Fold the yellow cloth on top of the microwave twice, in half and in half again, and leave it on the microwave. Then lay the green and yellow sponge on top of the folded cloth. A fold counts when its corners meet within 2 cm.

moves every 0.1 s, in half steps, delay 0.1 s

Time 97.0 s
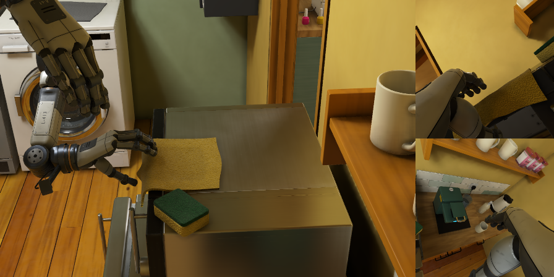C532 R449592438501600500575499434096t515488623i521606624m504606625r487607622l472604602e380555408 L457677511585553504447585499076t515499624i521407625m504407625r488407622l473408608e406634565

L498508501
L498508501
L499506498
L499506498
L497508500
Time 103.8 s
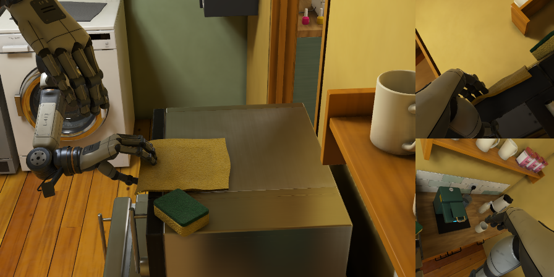C532 R449592438501600500575499434096t515488623i521606624m504606625r487607622l472604602e380555408 L458678510584554503446584499048t515484624i521421625m504421625r487421622l472419609e406634564

L497496487
L497502487
L499508493
L500510497
L500506500
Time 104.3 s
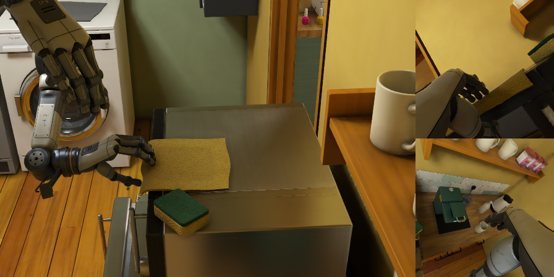C532 R449592438501600500575499434096t515488623i521606624m504606625r487607622l472604602e380555408 L458678508584554503446584499047t515484624i521422625m503422625r487421622l472419609e406635563

Lm501500500
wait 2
Li500501500
hold
Li500502500
Lt500495500i500505500m500505500r500505500l500505500
hold
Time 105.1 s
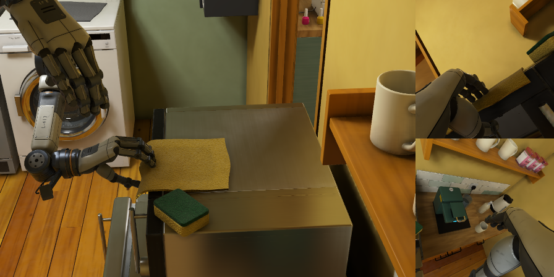C532 R449592438501600500575499434096t515488623i521606624m504606625r487607622l472604602e380555408 L458679508584554503446584499048t515484624i521421625m504421625r487421622l472419609e406636563

L500498500i500505500m500505500r500505500l500505500
L500498500t500496500i500505500m500505500r500506500l500505500
L501496502i500506500m500505500r500506500l500505500
L501496502t500497500i500506500m500506500r500506500l500505500
L500496500t500497500i500506499m500506499r500506499l500505500
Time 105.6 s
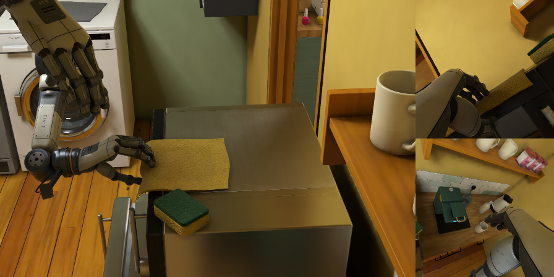C532 R449592438501600500575499434096t515488623i521606624m504606625r487607622l472604602e380555408 L458678508584554503446584499036t515478624i521426626m504427626r487429622l472428609e406635564

L502496499t500496500i500507499m500506499r500506499l500505500
L503496500t500496500i500506500m500506500r500506499l500505500
L503494500t500496500m500505500r500505500l500505500
L500492500t500496500i500506500m500505500r500505500l501505500
L500492500t500496500i500507500m500506500r500505500l501505500
